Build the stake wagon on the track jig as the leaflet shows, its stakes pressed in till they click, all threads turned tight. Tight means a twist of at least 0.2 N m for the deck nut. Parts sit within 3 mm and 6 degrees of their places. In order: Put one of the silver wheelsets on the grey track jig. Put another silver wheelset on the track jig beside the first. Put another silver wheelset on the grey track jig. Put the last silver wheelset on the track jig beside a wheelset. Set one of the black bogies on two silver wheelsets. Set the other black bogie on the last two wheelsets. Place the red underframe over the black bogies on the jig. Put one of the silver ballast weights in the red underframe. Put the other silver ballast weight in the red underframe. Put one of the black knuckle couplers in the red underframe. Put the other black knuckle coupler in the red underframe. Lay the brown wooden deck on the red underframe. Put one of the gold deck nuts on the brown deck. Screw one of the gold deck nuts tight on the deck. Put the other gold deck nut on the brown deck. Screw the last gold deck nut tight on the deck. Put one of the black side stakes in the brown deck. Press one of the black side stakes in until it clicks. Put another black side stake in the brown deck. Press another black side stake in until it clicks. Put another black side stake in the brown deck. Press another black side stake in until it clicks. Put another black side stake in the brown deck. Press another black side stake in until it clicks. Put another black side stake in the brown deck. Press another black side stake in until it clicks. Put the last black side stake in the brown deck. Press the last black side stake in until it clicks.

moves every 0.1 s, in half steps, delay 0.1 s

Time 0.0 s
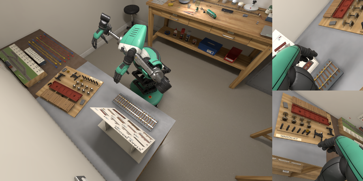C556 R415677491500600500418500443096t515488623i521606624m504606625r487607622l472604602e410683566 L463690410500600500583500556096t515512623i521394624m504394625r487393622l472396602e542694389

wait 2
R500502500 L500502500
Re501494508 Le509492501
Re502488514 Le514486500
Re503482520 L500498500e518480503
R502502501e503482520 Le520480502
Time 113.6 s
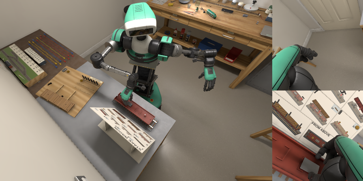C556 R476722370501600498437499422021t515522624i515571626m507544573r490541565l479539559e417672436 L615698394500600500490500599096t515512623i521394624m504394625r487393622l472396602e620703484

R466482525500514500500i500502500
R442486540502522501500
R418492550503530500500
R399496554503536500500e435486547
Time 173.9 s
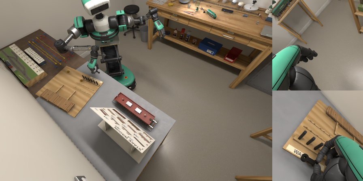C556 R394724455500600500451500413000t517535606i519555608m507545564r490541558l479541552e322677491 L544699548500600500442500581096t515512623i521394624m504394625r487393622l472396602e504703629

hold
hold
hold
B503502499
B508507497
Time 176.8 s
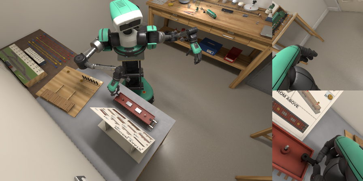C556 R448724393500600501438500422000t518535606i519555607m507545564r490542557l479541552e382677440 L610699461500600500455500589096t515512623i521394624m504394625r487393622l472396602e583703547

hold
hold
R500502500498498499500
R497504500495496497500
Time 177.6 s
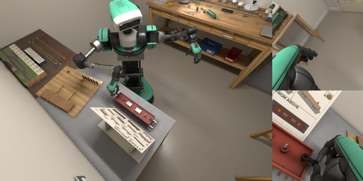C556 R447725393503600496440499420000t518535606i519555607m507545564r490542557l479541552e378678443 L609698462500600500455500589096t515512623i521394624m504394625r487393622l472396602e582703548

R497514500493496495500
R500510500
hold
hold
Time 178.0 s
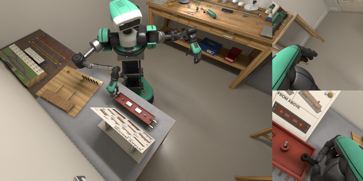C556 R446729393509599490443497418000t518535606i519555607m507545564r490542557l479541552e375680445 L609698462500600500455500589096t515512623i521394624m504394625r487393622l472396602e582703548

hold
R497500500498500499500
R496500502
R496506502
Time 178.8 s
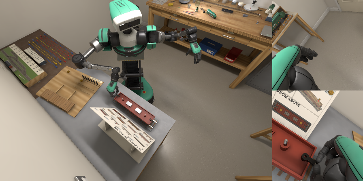C556 R446731393510599489443496418000t518535606i519555607m507545564r490542557l479541552e374681446 L610699462500600500455500589096t515512623i521394624m504394625r487393622l472396602e582703548

R500506500
hold
hold
hold
Rt500501500i500498499
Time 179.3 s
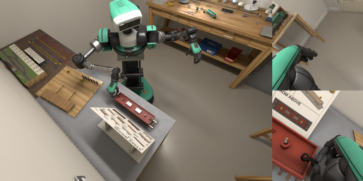C556 R446732393510599489443496418000t518535606i519555607m507545564r490542557l479541552e374682446 L609698462500600500455500589096t515512623i521394624m504394625r487393622l472396602e582703548

Rt499500500i500499500
Rt500499500i500501500
Rt500498500i500502500
Rt501497500i500502499
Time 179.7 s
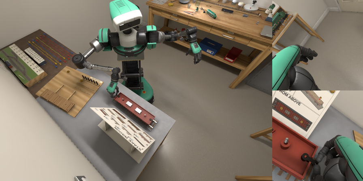C556 R446732393510599489443496418001t517534607i519555608m507545564r490542557l479541552e374682446 L609698462500600500455500589096t515512623i521394624m504394625r487393622l472396602e582703548

Rt500497500i499503500
Rt500494500i499508500m500499504r500498502l500499502
Rt500497500i499508500m500500506r500499504l500498503
Rt500499500m500500506l500499502
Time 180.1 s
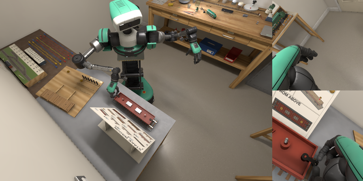C556 R446732393510599489443496418006t518530607i518558607m507545564r490542557l478541552e374682446 L609699462500600500455500589096t515512623i521394624m504394625r487393622l472396602e582703548

Rm500500505r500500502l500500502
R500496500m500499504r500500502
R500490500r500500502l500500502
R500478500r500500502
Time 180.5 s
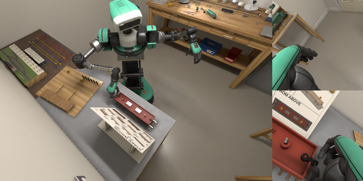C556 R446732393510599489443496418012t518528607i517565607m507544572r490541561l478540556e374682446 L609698462500600500455500589096t515512623i521394624m504394625r487393622l472396602e582703548

R500466500r500500502l501500502
R500462500r500500502
R500466500r500500502e498480499
R500476500l500499501
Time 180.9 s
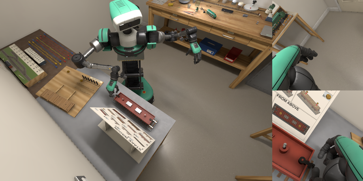C556 R446728392510599489443496418011t518528607i517566607m507543574r490541564l478540558e374680446 L609698462500600500455500589096t515512623i521394624m504394625r487393622l472396602e582703548

Rr500499501
hold
Rr500500501l501500501
hold
Ri500500501
Rt500497504i499504506m499500504
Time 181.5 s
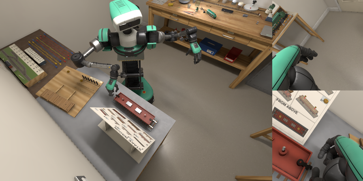C556 R446724393510599489443496418011t518528607i517566607m507543574r490540566l479539560e374678446 L609698462500600500455500589096t515512623i521394624m504394625r487393622l472396602e582703548

Rt500487513i500516515m499502521
Rt501476517i502530516m498523542
Rt500468512i504531509m500555544
Rt498474503i506521500m501553526
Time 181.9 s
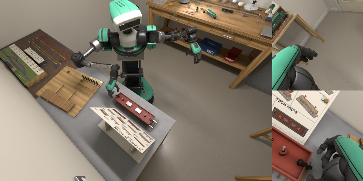C556 R446724393510599489443496418049t518509623i518592625m504555610r490540566l479539560e374678446 L609698462500600500455500589096t515512623i521394624m504394625r487393622l472396602e582703548

Rt497485499i505509499m502537507
Rt498494498m501516499
Rm500507499
R497500500t499504501i500497501m500498500
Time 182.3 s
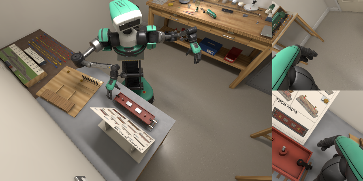C556 R446724393510599489443496418096t515488623i524605624m506605625r490540566l479539560e374678446 L609698462500600500455500589096t515512623i521394624m504394625r487393622l472396602e582703548

R484500501
R466500500500498500500t500502501i500497501
R438498498502498501500t500501500
R415498496502498501500
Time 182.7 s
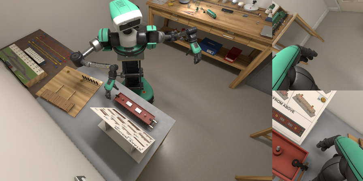C556 R442724392510599489444496417095t515492624i523602625m506602625r490540566l479539560e371678448 L610699462500600500455500589096t515512623i521394624m504394625r487393622l472396602e582703548

R392498497503498502500
R380500497503496502500e428488589
R375500498503496502500
R373498496503498502500t500500501
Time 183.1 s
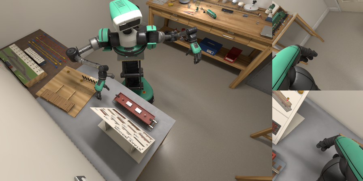C556 R420724392509599491446497416095t515492624i524602625m506602625r490540566l479539560e359677461 L609699462500600500455500589096t515512623i521394624m504394625r487393622l472396602e582703548

R372498498502498504500
R373500496502498504500
R373500496502498504500
R373500496503498502500
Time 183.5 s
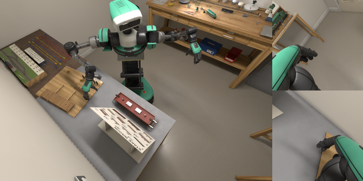C556 R395724391507600493447498415095t515492624i524602625m506602625r490540566l479539560e349676479 L609698462500600500455500589096t515512623i521394624m504394625r487393622l472396602e582703548

R372498498502496504500
R373500496
R373500496502498504500
R373500496503498502500
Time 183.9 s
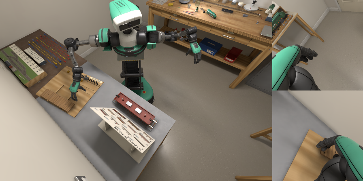C556 R369724390505600495449498414095t515492624i524602625m506602625r490540566l479539560e346674492 L609698462500600500455500589096t515512623i521394624m504394625r487393622l472396602e582703548

R373498496503498502500
R372500498502498504500
R373500496502498504500
R373504496502496504500
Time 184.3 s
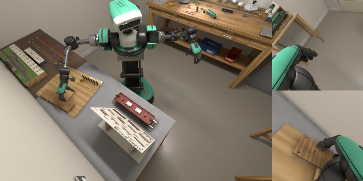C556 R344724389504600497451500413095t515492624i524602625m506602625r490540566l479539560e345674497 L609698462500600500455500589096t515512623i521394624m504394625r487393622l472396602e582703548

R375512498
R379522498502498504500
R401532499
R428536498500498503500
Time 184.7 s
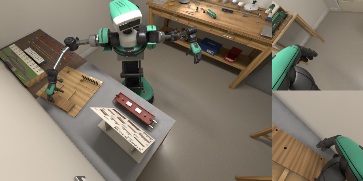C556 R319727388502600499452500412095t515492624i524602625m506602625r490540566l479539560e346674495 L609698462500600500455500589096t515512623i521394624m504394625r487393622l472396602e582703548

R460532498
R484520499
R498510499
hold
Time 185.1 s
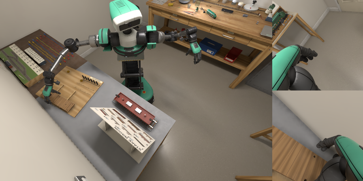C556 R312732388502600499453500412095t515492624i524602625m506602625r490540566l479539560e346676491 L609698462500600500455500589096t515512623i521394624m504394625r487393622l472396602e582703548

hold
hold
R499500502
R499504502
R500510503
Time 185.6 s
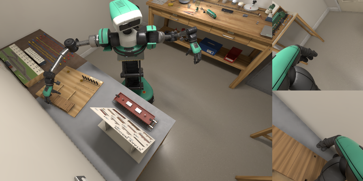C556 R312733388502600499453500412095t515492624i524602625m506602625r490540566l479539560e346676491 L609698462500600500455500589096t515512623i521394624m504394625r487393622l472396602e582703548

R500518503
R500526503500500503500
R500528500
R500520500
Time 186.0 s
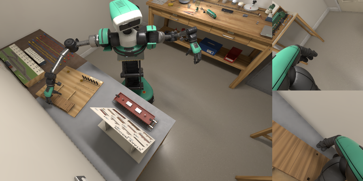C556 R312737389501600499453500412095t515492624i524602625m506602625r490540566l479539560e346676492 L609698462500600500455500589096t515512623i521394624m504394625r487393622l472396602e582703548

R500510500
hold
hold
hold
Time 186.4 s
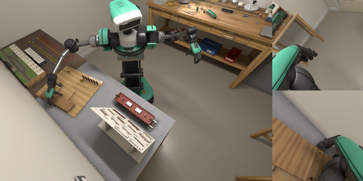C556 R312739389500600499453500412095t515492624i524602625m506602625r490540566l479539560e346676491 L609698462500600500455500589096t515512623i521394624m504394625r487393622l472396602e582703548

Rt500506500i500495500m500495500
hold
Ri500496500m500495500
Rt500505500i500496500m500495500
Rt500505500i500496500m500495500
Rt500502500i500501500m500499500
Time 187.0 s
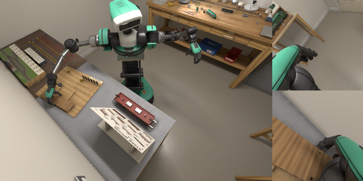C556 R312739389500600499453499412081t515499624i523595626m506595625r490540566l479539560e346676491 L609698462500600500455500589096t515512623i521394624m504394625r487393622l472396602e582703548

Rt500510501i500497501m500496500r500500499l500500499
Rt500520501i500492501m500492500r500500497l500500497
Rt501526500i499488501m500488499
Rt501524500r500500497l501500497
R502490501t501525499m500487499r500500497
R504476501i500488501r500500497l501501498
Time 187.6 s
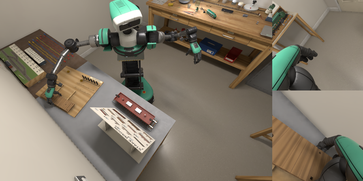C556 R312739389500600499453500412079t515501625i523595626m506595625r490540563l479539557e346676491 L609698462500600500455500589096t515512623i521394624m504394625r487393622l472396602e582703548

R519458504r500500497l500500498
R543442508498502499500
R575436516r500501497l500500498
R600442521500502500500
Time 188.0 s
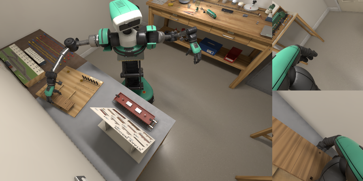C556 R314734389500600499453499412078t515501624i524595626m506595625r490540560l479540554e346675494 L609698462500600500455500589096t515512623i521394624m504394625r487393622l472396602e582703548

R616452523
R624460521501502498500i499488501r500501498l500501498
R627468521501504498500
R629472517
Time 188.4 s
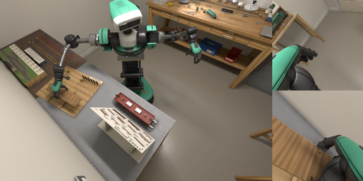C556 R337722394500600499451499413078t515501624i524595626m506595625r490541557l479540552e345672502 L609698462500600500455500589096t515512623i521394624m504394625r487393622l472396602e582703548

R631478516501504498500r499501499l500501499
R633482513
R634486511501502498500
R635490506503502500500
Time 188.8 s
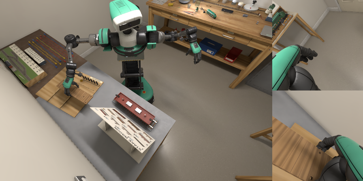C556 R362718398501600499449499414078t515501624i524595626m506595625r490542556l478542551e345672501 L609698462500600500455500589096t515512623i521394624m504394625r487393622l472396602e582703548

R634492504503504500500
R634496501e516514411
R633498498500502500500
R634498494500502500500
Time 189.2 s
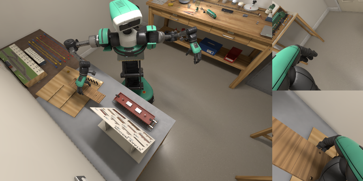C556 R389716399500600500447500415078t515501624i524595626m506595625r490542556l478542550e347675487 L609698462500600500455500589096t515512623i521394624m504394625r487393622l472396602e582703548

R633500488501504498500
R632498483501504498500
R630498479500504500500e579510384
R630500474500504500500e589504391
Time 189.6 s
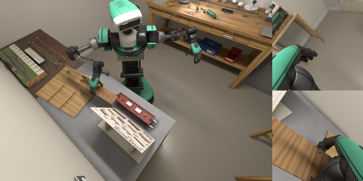C556 R415716397500600500445500417078t515501624i524595626m506595625r490542556l478542550e357679464 L609698462500600500455500589096t515512623i521394624m504394625r487393622l472396602e582703548

R628500467e600502399
R627500462501502498500e606488411
R624498455500504500500e610464423
R620496450e616458435
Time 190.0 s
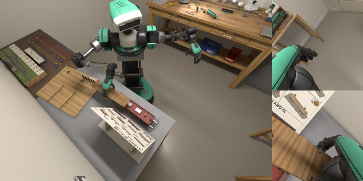C556 R437716392500600500443500418078t515501624i524595626m506595625r490542556l478542550e376679444 L609699462500600500455500589096t515512623i521394624m504394625r487393622l472396602e583703547

R618498443498504499500e620476447
R614500436498504499500e625490458
R609500428498504499500e629494469
R604500421498504499500e633496481
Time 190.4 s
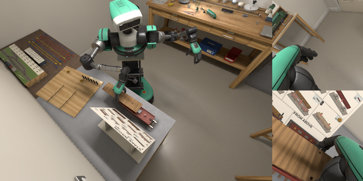C556 R464716380499600501440500420078t515501624i524595626m506595625r490542556l478542550e400673433 L610698462500600500455500589096t515512623i521394624m504394625r487393622l472396602e582703548

R592502425498504499500e627496494
R572508436
R545514456
R520516475498500499500
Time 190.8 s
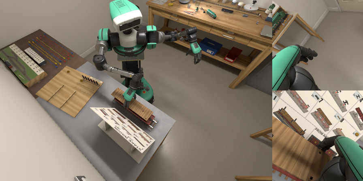C556 R483717366499600501438500422078t515501624i524595626m506595625r490542556l478542550e426672431 L610699462500600500455500589096t515512623i521394624m504394625r487393622l472396602e582703548

R502514490
hold
hold
hold
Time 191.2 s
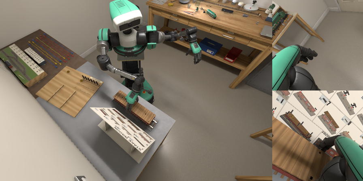C556 R486719363499600501438500422078t515501624i524595626m506595625r490542556l478542550e431673431 L609699462500600500455500589096t515512623i521394624m504394625r487393622l472396602e582703548

hold
R498504503498502499500
R497508505497502498500
R497510505
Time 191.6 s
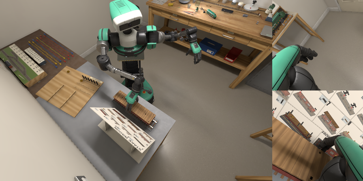C556 R486720363500600500438500422078t515501624i524595626m506595625r490542556l478542550e430674431 L610699462500600500455500589096t515512623i521394624m504394625r487393622l472396602e582703548

R500506503
R500504500
R500504500
R500508500
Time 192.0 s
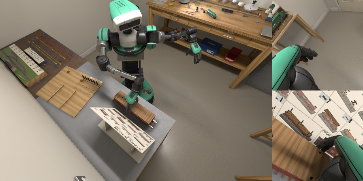C556 R486721363501600499437500422078t515501624i524595626m506595625r490542556l478542550e429675431 L609698462500600500455500589096t515512623i521394624m504394625r487393622l472396602e582703548

R499508502
hold
R500500500
hold
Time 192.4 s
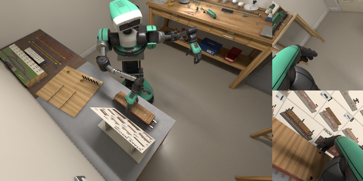C556 R486723363501600499437500422078t515501624i524595626m506595625r490542556l478542550e429675431 L610699462500600500455500589096t515512623i521394624m504394625r487393622l472396602e582703548

hold
hold
R499506502
R499514502
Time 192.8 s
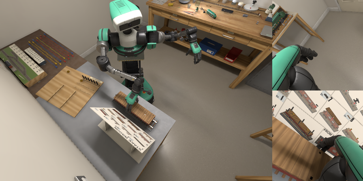C556 R486723363501600499437500422078t515501624i524595626m506595625r490542556l478542550e429675431 L610699462500600500455500589096t515512623i521394624m504394625r487393622l472396602e582703548

R500516500
R500510500
hold
hold
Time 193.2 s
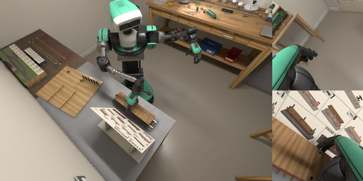C556 R486726363501600499437500422078t515501624i524595626m506595625r490542556l478542550e429677431 L610699462500600500455500589096t515512623i521394624m504394625r487393622l472396602e582703548

Rt501518500i499491501m500490500
R500502500t500506500i500497500m500497500
Rt500499500i500501500m500501500
Rt500499500
Rt500499500i500502500m500502500
Rt500499500i500502500m500502500
Rt500494500i500505500m500505500r500499502l500499501
R500498500m500504500r501497503l501497503
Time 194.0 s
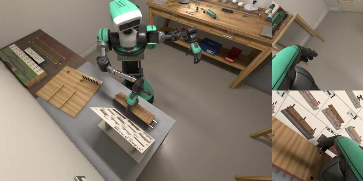C556 R486726363501600499437500422084t515498624i524597626m506597625r490542556l478542550e429677431 L610699462500600500455500589096t515512623i521394624m504394625r487393622l472396602e582703548

Ri500501500m500502500r500499506l500499504
Rr500499504l501499503
R500498500l501500505
R500490500r500500502
